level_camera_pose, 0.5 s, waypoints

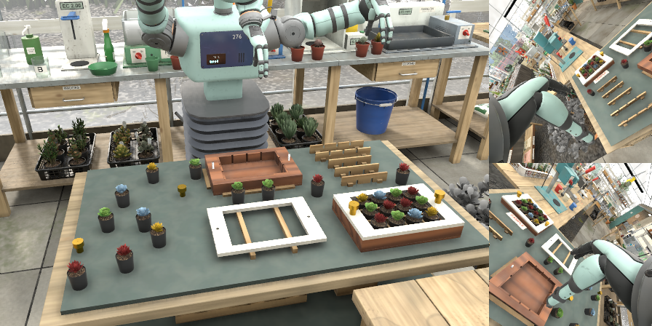R 40 370 1187, 0 100 0, 21 0 -98, 81, tips 13 -10 103, 18 89 104, 3 90 105. L 390 319 1329, -3 100 1, -28 -2 96, 81, tips 13 10 103, 18 -89 104, 3 -90 105. Base. Camera 699, 0 49 87, 100 0 0
R510592547500600500521500402081t500500500i500500500m500500500 L598580582497600501472498596081t500500500i500500500m500500500 B500500500

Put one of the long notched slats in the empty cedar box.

L597607566497600500471499596081
